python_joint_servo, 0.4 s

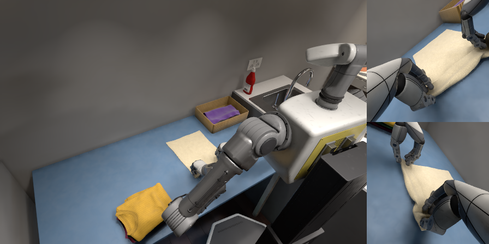R joints 40 27 -98 105 1 -50 63, 395 64 31, 0 0 -100, 58 82 0, 17, tips 16 33 134, 25 67 135, 6 67 135, -11 67 131. L joints -9 49 -61 118 -33 -62 91, 346 251 32, 11 1 -99, -99 -12 -11, 13, tips 16 -36 135, 25 -65 135, 6 -65 135, -11 -65 131. Torso joints 905. Base. Camera -293 676 1081, 68 -32 -66, -38 -92 5
right.servo_j([0.704, 0.476, -1.715, 1.841, 0.019, -0.869, 1.092])
right.gripper.move(0.017)
right.move_thumb(0.016, 0.033, 0.134)
right.move_index(0.025, 0.067, 0.135)
right.move_middle(0.006, 0.067, 0.135)
right.move_ring(-0.011, 0.067, 0.131)
left.servo_j([-0.163, 0.859, -1.070, 2.052, -0.579, -1.078, 1.586])
left.gripper.move(0.013)
left.move_thumb(0.016, -0.036, 0.135)
left.move_index(0.025, -0.065, 0.135)
left.move_middle(0.006, -0.065, 0.135)
left.move_ring(-0.011, -0.065, 0.131)
torso.move(0.905)
base.move(0.000, 0.000, 0.000)

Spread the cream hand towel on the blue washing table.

right.servo_j([0.714, 0.472, -1.714, 1.856, 0.047, -0.900, 1.096])
right.gripper.move(0.024)
right.move_thumb(0.016, 0.031, 0.134)
right.move_index(0.025, 0.070, 0.135)
right.move_middle(0.006, 0.070, 0.135)
right.move_ring(-0.011, 0.070, 0.131)
left.servo_j([-0.144, 0.875, -1.074, 2.095, -0.489, -1.112, 1.542])
left.gripper.move(0.019)
left.move_thumb(0.016, -0.033, 0.134)
left.move_index(0.025, -0.068, 0.135)
left.move_middle(0.006, -0.069, 0.135)
left.move_ring(-0.011, -0.068, 0.131)
